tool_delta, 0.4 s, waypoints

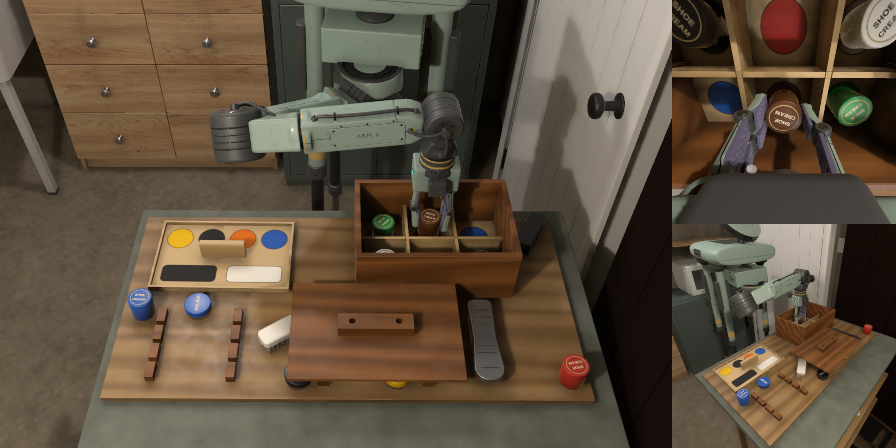R 177 1018 989, 0 100 0, -100 0 1, 42. Base. Camera 1097, -1 72 69, 100 1 0

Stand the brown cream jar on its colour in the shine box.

R499500516500500500491
